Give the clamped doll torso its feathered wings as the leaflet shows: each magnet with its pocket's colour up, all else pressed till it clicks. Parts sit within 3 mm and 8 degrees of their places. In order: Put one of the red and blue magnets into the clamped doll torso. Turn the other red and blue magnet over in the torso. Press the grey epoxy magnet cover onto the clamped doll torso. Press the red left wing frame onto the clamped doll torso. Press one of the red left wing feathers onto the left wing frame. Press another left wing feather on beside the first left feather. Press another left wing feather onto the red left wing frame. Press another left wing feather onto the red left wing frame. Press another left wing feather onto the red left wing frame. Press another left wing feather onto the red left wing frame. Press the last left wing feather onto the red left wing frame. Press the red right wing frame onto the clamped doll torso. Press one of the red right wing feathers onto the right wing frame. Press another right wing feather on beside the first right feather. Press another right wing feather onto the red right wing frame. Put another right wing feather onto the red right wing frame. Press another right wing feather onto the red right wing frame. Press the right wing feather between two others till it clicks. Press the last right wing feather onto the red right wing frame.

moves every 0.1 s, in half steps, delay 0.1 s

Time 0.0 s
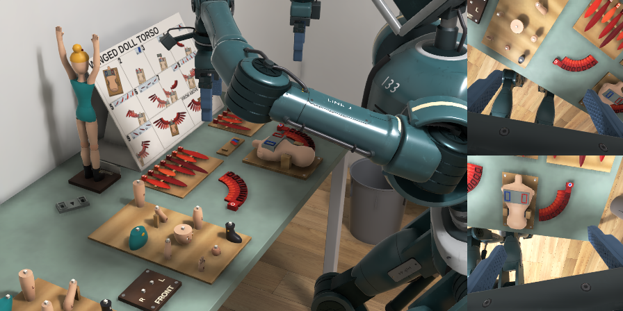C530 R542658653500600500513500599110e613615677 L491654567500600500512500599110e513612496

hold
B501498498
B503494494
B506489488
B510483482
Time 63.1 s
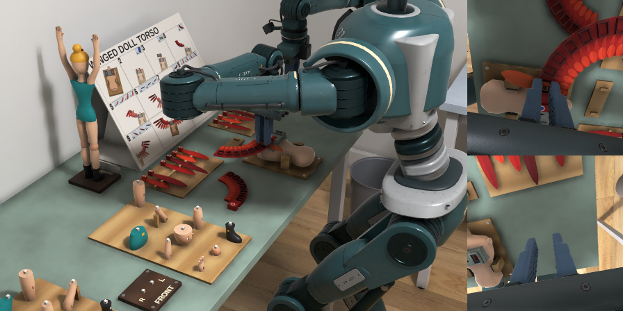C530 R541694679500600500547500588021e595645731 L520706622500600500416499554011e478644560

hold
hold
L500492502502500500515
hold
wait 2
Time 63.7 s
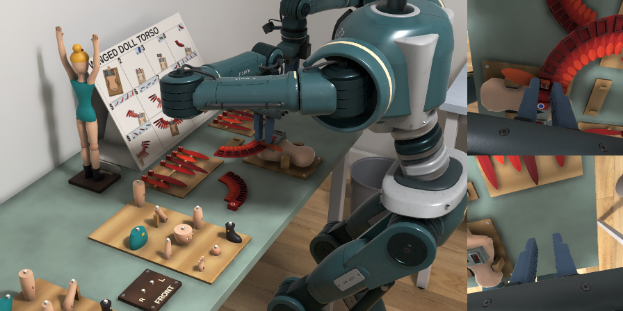C530 R541693679500600500547500588021e595644731 L520704623500600501416499554021e478644560

L498494498
L496480501
L486476504
L473484506500498500500
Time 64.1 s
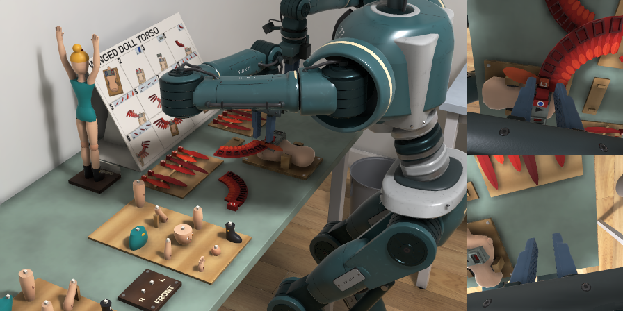C530 R541694679500600500547500588021e595645731 L520703623500600501416499554026e478643560

L457492510
L439498514500498500500
L424502518498496500500
L410504522498496500500e498490488
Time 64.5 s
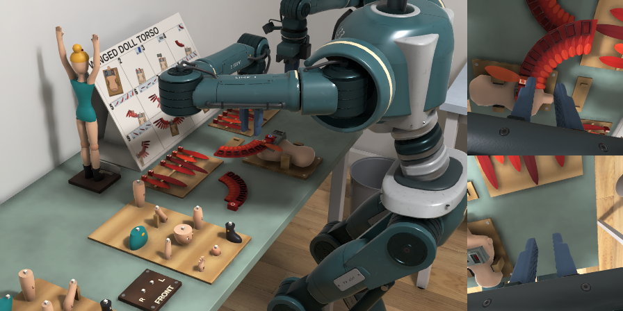C530 R541694679500600500547500588021e595645731 L511700625500600501415499553026e478641556

L401506525500496500500
L399504526500496500500
L401508525500496500500
L404514523500496502500
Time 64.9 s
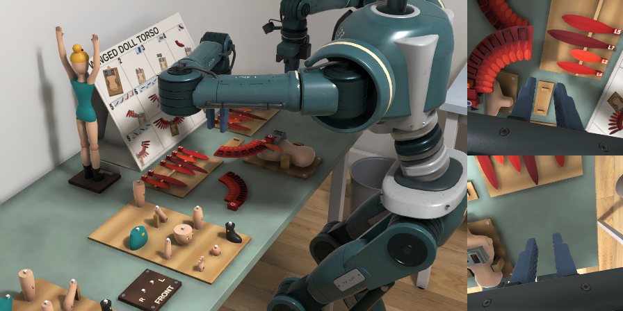C530 R541693679500600500547500588021e595645731 L489701630500600500413500550026e478640556

L414526522500496502500
L432542519
L447554513500498500500
L461558509
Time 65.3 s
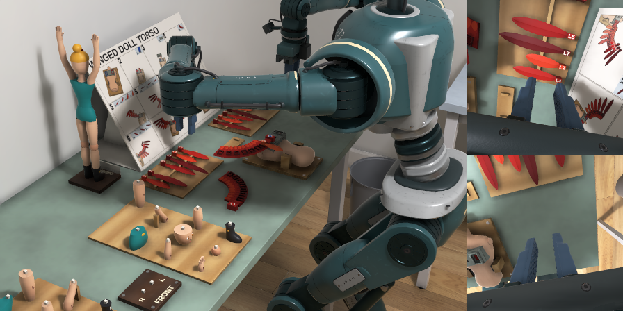C530 R541693679500600500547500588021e594645731 L470706635500600500412500548026e478643560

L475552507
L491540505
L496526503
hold
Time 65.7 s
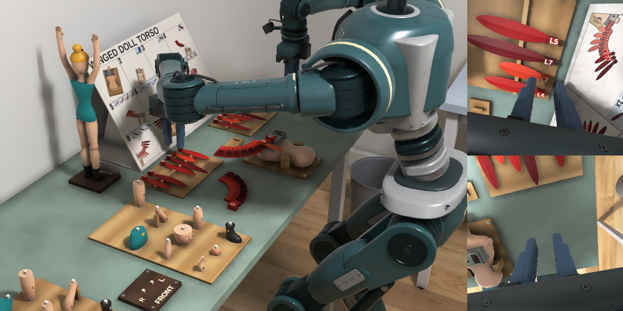C530 R541694679500600500547500588021e594645731 L464717636501600500412501547026e479649564

L502502500
hold
hold
hold
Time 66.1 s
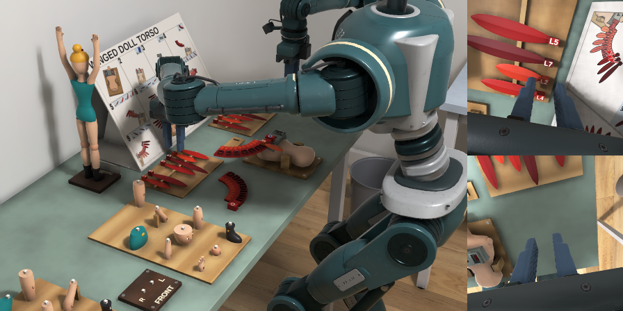C530 R541694679500600500547500588021e594645731 L464719636500600500412500547026e479649564

L500506498500498500500
L499512494
L499514494
L500512498
hold
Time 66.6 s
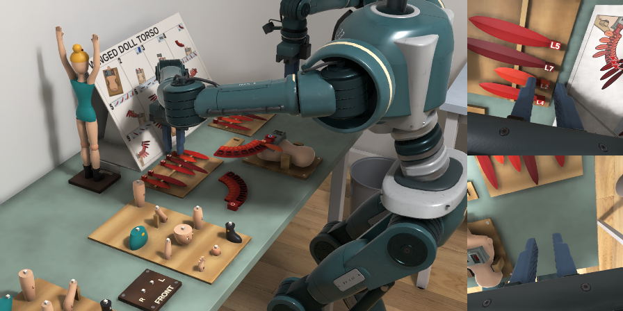C530 R541694679500600500547500588021e594645731 L464721635500600500412500547026e480650563

L500502500500500502500
hold
hold
L500500502500500500497
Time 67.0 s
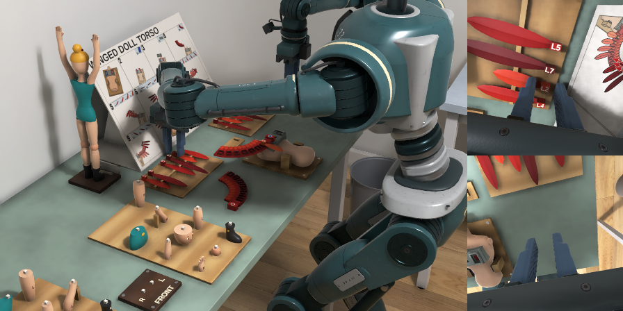C530 R541694679500600500547500588021e594645731 L464722635499600500412500547026e480651563

hold
L500500500500500500497
hold
L500500500500500500497
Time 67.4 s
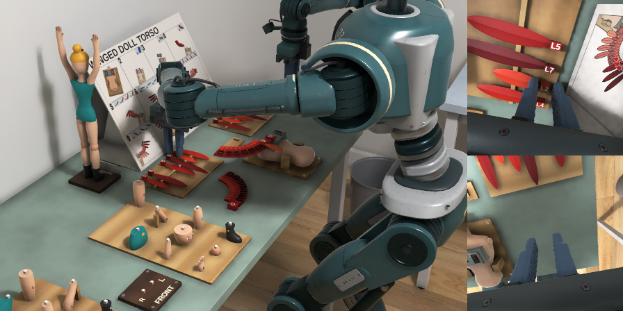C530 R541694679500600500547500588021e594645731 L464722635499600500411500547020e480651563

hold
L500500500500500500497
hold
L500500500500500500497
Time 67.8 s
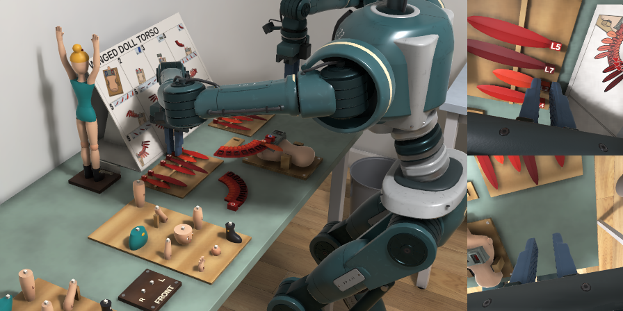C530 R541694679500600500547500588021e594645731 L464722635499600500411500547014e480651563

hold
L500500500500500500497
hold
L500496500
L502484500
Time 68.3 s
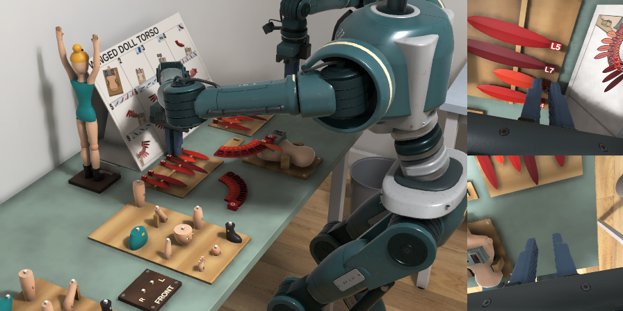C530 R541694679500600500547500588021e594645731 L464722635499600500411500547011e480651563

L504468499
L511452494500502500500
L523442491500504500500
L535438489500506500500
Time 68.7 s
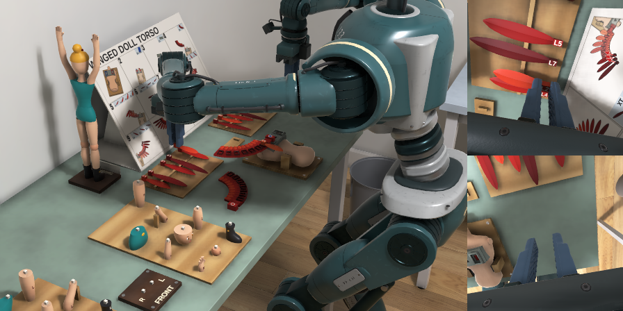C530 R541694679500600500547500588021e594645731 L466713634499600500412499547011e479648562

L543440486498508498500
L554452481498508498500
L566468477500510500500
L579486475500514500500
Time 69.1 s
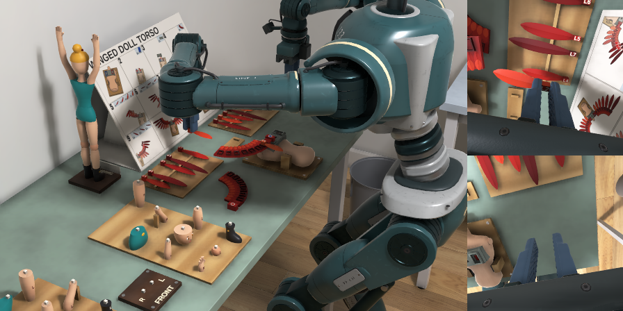C530 R541694679500600500547500588021e595645731 L475702632500600500414500552011e478642557

L589496472500514498500e500490484
L595500469500514498500
L597500469500516500500
L589502472500516498500
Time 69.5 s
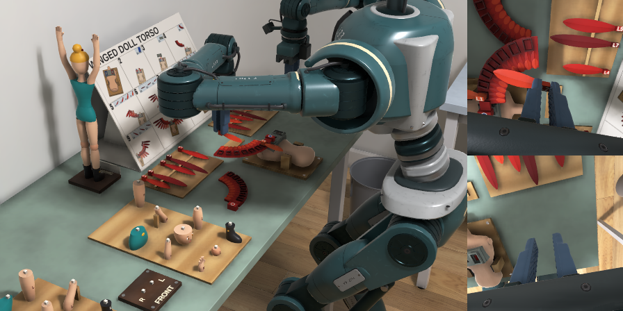C530 R541694679500600500547500588021e595645731 L497700625499600500421499562011e478640552

L577502475498512498500
L564502479498510498500
L552504483500508498500
L535510487500506498500
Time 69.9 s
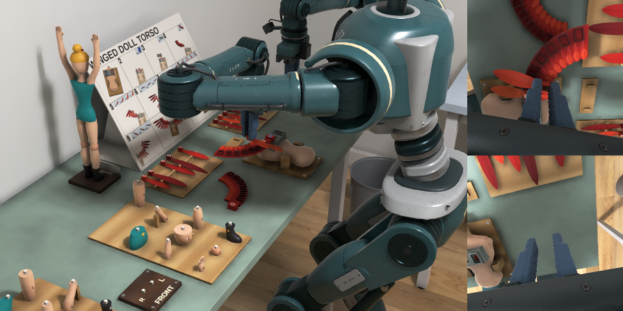C530 R541694679500600500547500588021e594645731 L513701620500600500428500569011e478640553

L519514493500504500500
L510510499
hold
L500500500
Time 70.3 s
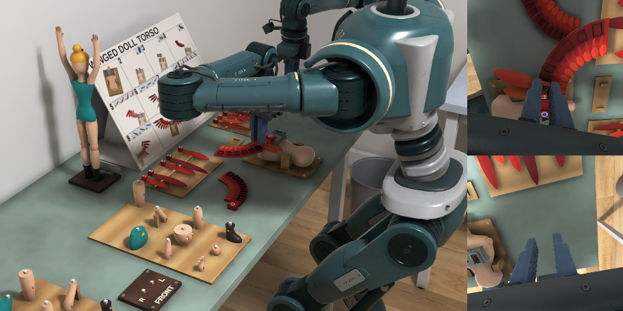C530 R541694679500600500547500588021e594645731 L517703618500600500429500571011e478642554

hold
L500500500500500500494
L500504500500500500494
L500510500498500500494
L500510500
L500510500
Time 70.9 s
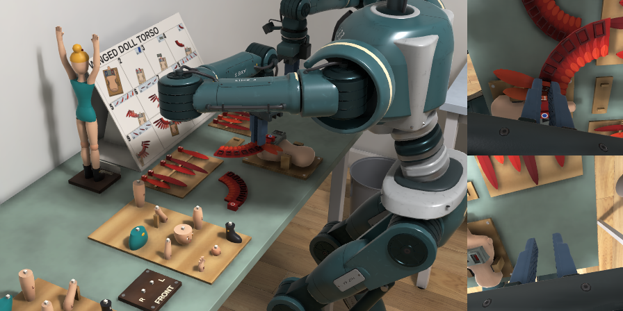C530 R541694679500600500547500588021e594645731 L517703618500600500429500571011e478643555

L500510500
L500512500
L500514500
L500516500
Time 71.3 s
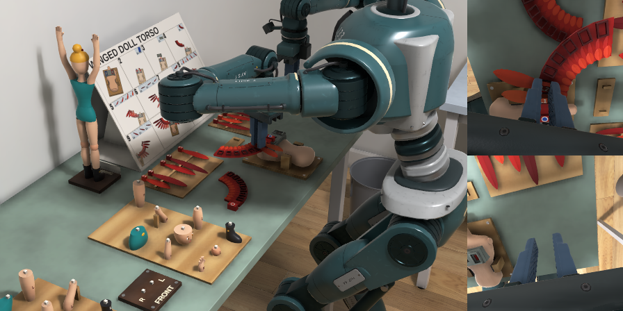C530 R541693679500600500547500588021e594645731 L517705618499600499429500571011e478643555

L500516500
hold
L500508500
L500500500
L500498500
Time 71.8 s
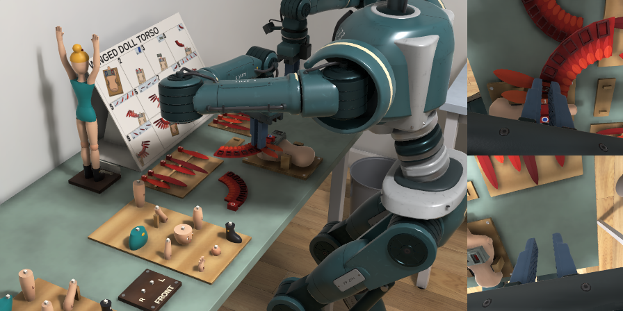C530 R541694679500600500547500588021e594645731 L517706618499600500429500571011e478644555

L500496500
L498494500
hold
hold
L500494500500498502515
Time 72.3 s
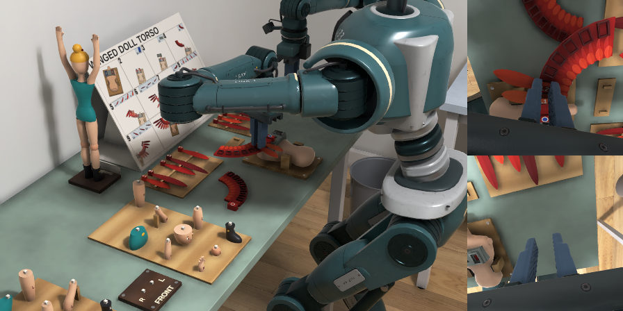C530 R541693679500600500547500588021e594645731 L517706618500600499429500571011e478644555

hold
L500498500500500500500
hold
L498494498
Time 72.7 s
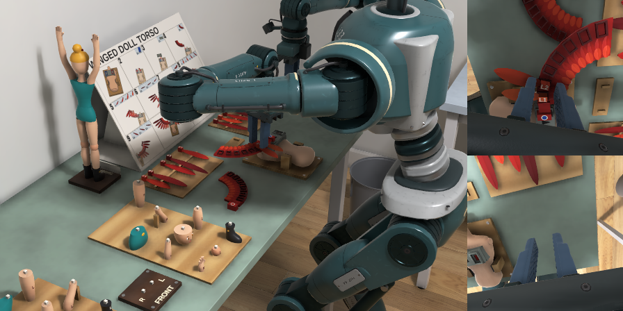C530 R541693679500600500547500588021e594645731 L517705619499600500429500570026e478643555

L496478499
L488474498
L475482495500498500500
L457492492500494500500
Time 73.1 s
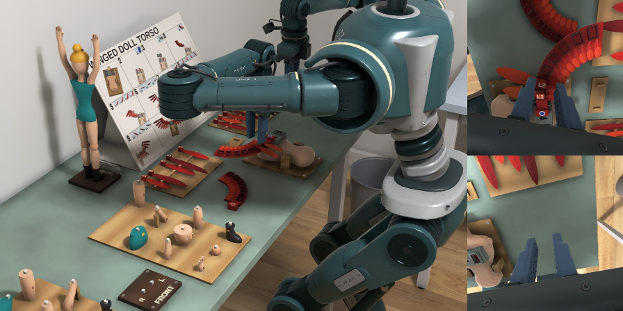C530 R541694679500600500547500588021e594645731 L515701618499600500429500570026e478641554

L438500490500492500500
L423502486500490500500
L411504484500488500500e506492453
L401504483500488500500
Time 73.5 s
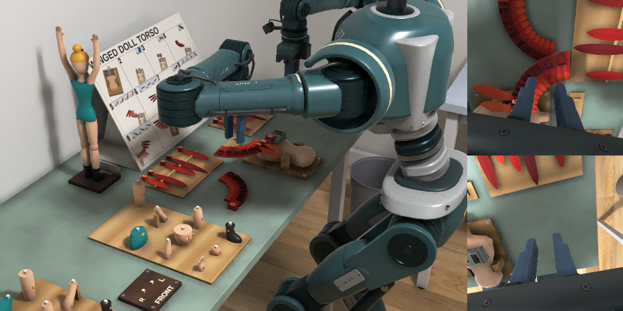C530 R541693679500600500547500588021e594645731 L500700615500600500424500565026e478641545

L397504484500488500500
L397504482500488500500
L395504482500488500500
L397506484500488502500
